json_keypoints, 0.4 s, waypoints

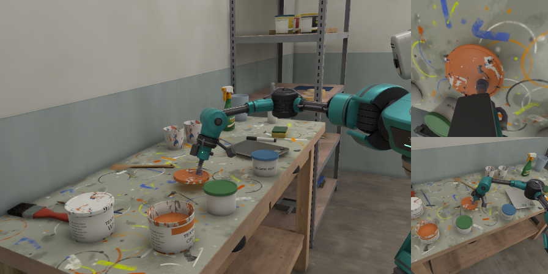R 532 -419 40, 36 3 -93, -57 -79 -24, 0. Camera 838 602 468, -30 -91 -28, -95 32 -3
{"arm": {"points": [488.9, -422.7, 151.8, 537.4, -410.9, 42.2, 526.1, -426.7, 37.3]}}

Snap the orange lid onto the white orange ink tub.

{"arm": {"points": [545.1, -292.6, 225.7, 595.0, -281.3, 116.7, 583.8, -297.1, 111.8]}}
